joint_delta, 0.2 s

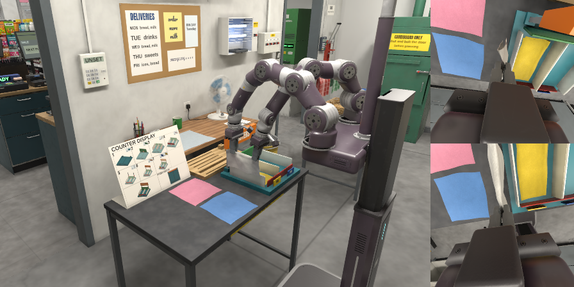R joints -52 32 41 72 -24 29 73, 373 146 200, 23 -1 -97, -1 -100 0, 8. L joints -5 42 23 80 0 34 5, 508 145 197, 1 0 -100, -1 -100 0, 8. Torso joints 849. Base. Camera -385 1317 832, 61 -70 -37, -76 -65 -1

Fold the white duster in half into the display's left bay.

R499502499498501502500497 L501501500500502500497497 B499498500
